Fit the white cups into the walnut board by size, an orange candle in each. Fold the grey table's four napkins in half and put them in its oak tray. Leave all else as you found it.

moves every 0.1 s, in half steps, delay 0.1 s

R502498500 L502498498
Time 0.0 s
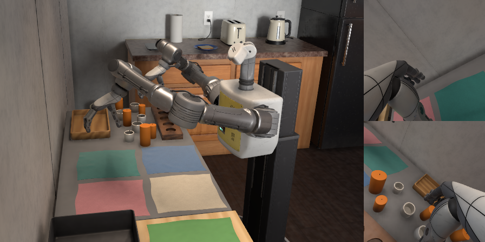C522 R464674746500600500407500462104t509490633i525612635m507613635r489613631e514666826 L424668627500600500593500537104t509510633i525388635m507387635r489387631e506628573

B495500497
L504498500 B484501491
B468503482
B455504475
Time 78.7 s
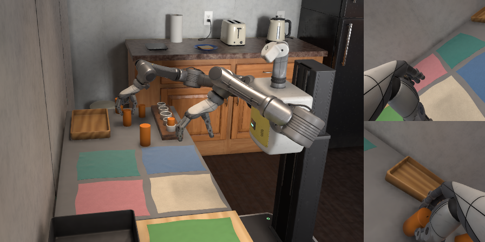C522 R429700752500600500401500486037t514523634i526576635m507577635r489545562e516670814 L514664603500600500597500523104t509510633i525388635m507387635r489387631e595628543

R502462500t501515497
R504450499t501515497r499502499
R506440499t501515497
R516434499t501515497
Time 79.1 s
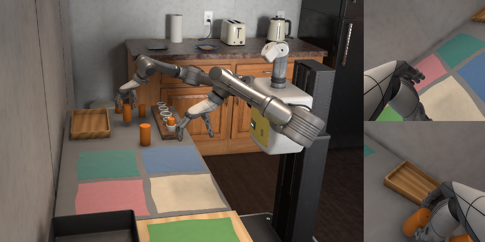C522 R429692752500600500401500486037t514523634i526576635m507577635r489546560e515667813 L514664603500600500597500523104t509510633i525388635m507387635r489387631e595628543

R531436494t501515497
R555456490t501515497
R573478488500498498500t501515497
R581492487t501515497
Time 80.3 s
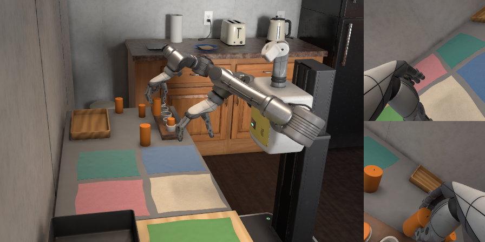C522 R468681745500600500401500483037t514523634i526576635m507577635r488547560e528656825 L514664603500600500597500523104t509510633i525388635m507387635r489387631e595627543

R563498488t501515497
R551504490500498498500t501515497
R538510495t501515497
R520512496t501515497
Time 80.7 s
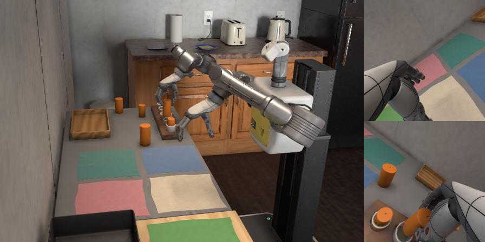C522 R482682742500600500402500482037t514523634i526576635m507577635r488547560e532653827 L514664603500600500597500523104t509510633i525388635m507387635r489387631e595627543

R508510499t501515497
R502506500t501515497
Rt501515497m499492498
Rt501515497
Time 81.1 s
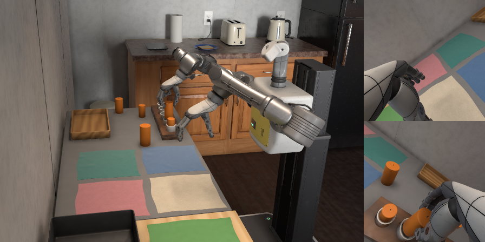C522 R484684742500600500402501482037t514523634i526576635m507577635r488547560e533653828 L514664603500600500597500523104t509510633i525388635m507387635r489387631e595627543

Rt501515497
Rt501515497m500492498
R502500500t501515497
R500504502t501515497
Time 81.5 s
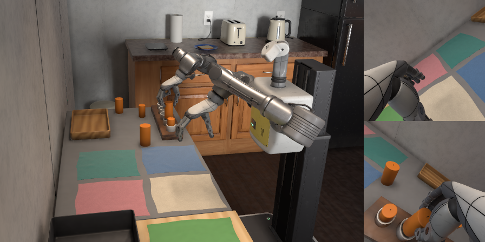C522 R484684742501600500402501482037t514523634i526576635m506577635r488547560e533653828 L514664603500600500597500523104t509510633i525388635m507387635r489387631e595627543

R500506502t501515497
R500506502t501515497
R502506500t501515497
R502506500t501515497
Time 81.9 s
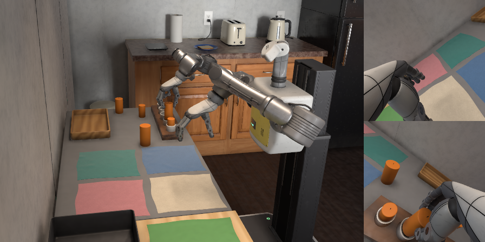C522 R483686742501600500402501482037t514523634i526576635m507577635r488547560e534654828 L514664603500600500597500523104t509510633i525388635m507387635r489387631e595627543

R502508500t501515497i499493499
R502514502t501515497
R502518502t501515497
R502518500t501515497
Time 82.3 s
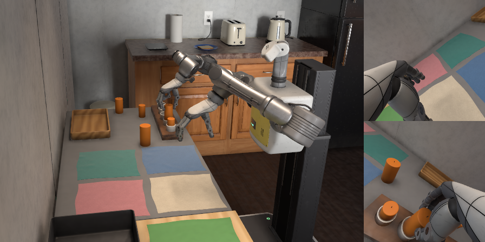C522 R483689742501600500402501482037t514523634i526576635m507577636r488547560e534654828 L514664603500600500597500523104t509510633i525388635m507387635r489387631e595627543

R502518500t501515497
R502520500t501515497
R502520500t501515497
R504516499t501515497
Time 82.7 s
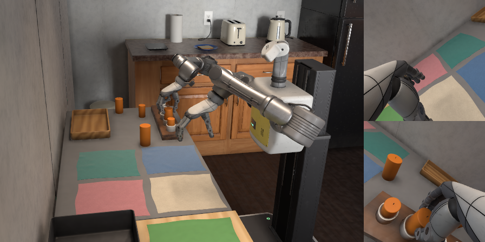C522 R483693742501600500402501482037t514523634i526576636m507577636r488547560e535656829 L514664603500600500597500523104t509510633i525388635m507387635r489387631e595627543

R502510500t501515497
R502506500t501515497
Rt501515497
R502500502t501515497
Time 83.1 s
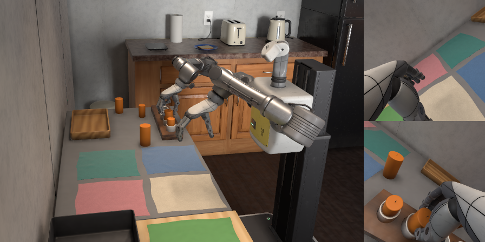C522 R484696742500600500402500482037t514523634i526576635m507577635r488547560e535657829 L514663603500600500597500523104t509510633i525388635m507387635r489387631e595627543

Rt500515497
Rt500515497
Rt500511498i499495499m500494498
Rt500504500i500498500m500498500
Rt500499500i500501500m500501500
hold
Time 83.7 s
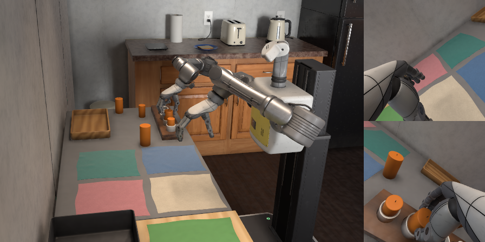C522 R484696742500600500402500482038t514522634i526576636m507577635r488547560e535657829 L514664603500600500597500523104t509510633i525388635m507387635r489387631e595627543

Ri500501500m500501500
R502500500t500499500i500501500m500501500
Rt500498500i500503500m500503500
Rt499494500i500508500m500507500r500499503
Rt499492500i500510500m500509500r501497507
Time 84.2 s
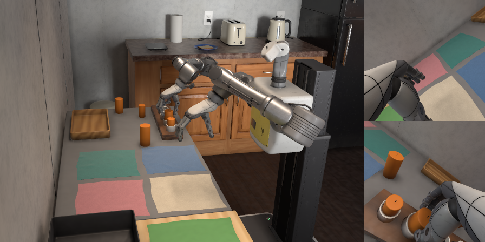C522 R484696742501600500402501482044t513520634i526579636m507580636r488547560e535657829 L514664603500600500597500523104t509510633i525388635m507387635r489387631e595627543

Ri500508500m500508500r501497507
Rm500504500r500498507
Rt500499500
Rr500500503
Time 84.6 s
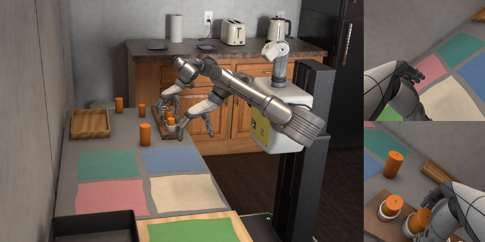C522 R484696742501600500402501482060t512513634i526588636m507589636r489543569e535657829 L514664603500600500597500523104t509510633i525388635m507387635r489387631e595627543

hold
hold
R502492500t500499500i500502500m500502500
R502486500t499496500i500505500m500505500
R502476502
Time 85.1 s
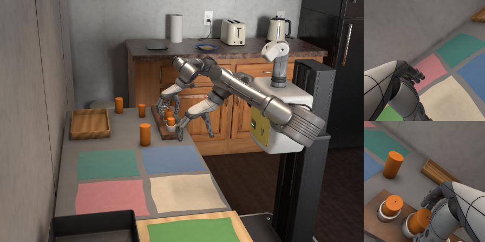C522 R484695742501600500402501482061t512512634i526589636m507590636r489544571e535657829 L514664603500600500597500523104t509510633i525388635m507387635r489387631e595627543

R502466502
R502454500
R499448494
R490448478500498500500
